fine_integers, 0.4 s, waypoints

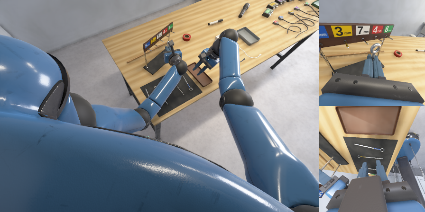R 638 43 133, -21 33 -92, -40 -89 -22, 27. L 702 255 150, 74 59 -34, 62 -78 0, 6. Camera 85 25 772, 37 17 -91, 42 -91 0
63785,4306,13255,-27750,5449,3908,2651,70151,25470,15010,-21731,-7588,-15249,551

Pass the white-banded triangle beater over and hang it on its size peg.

63812,4194,13224,-27780,5438,3885,2651,70290,25957,14964,-21706,-7589,-15239,21
